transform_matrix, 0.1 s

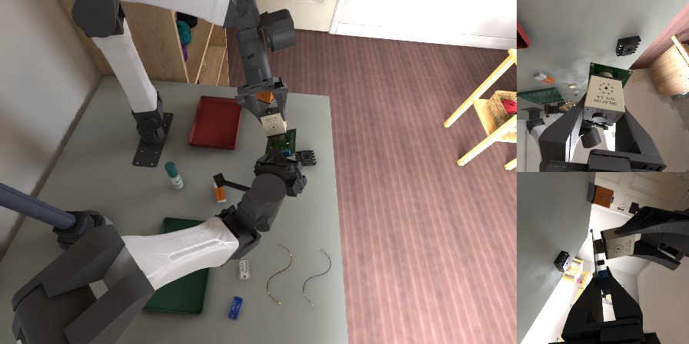R 405 205 115, 34 93 -11, -41 25 87, 13. L 396 291 135, 33 -65 -68, 92 7 39, 49. Camera 373 -159 631, 0 51 -86, 100 8 4
right matrix: -0.844 -0.414 0.341 0.405 0.253 0.253 0.934 0.205 -0.473 0.875 -0.108 0.115; gripper: 0.013
left matrix: 0.203 0.920 0.335 0.396 0.757 0.069 -0.649 0.291 -0.620 0.386 -0.683 0.135; gripper: 0.049

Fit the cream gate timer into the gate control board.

right matrix: -0.844 -0.421 0.333 0.403 0.245 0.249 0.937 0.206 -0.477 0.872 -0.107 0.115; gripper: 0.002
left matrix: 0.212 0.913 0.350 0.392 0.751 0.077 -0.656 0.292 -0.626 0.402 -0.669 0.134; gripper: 0.039
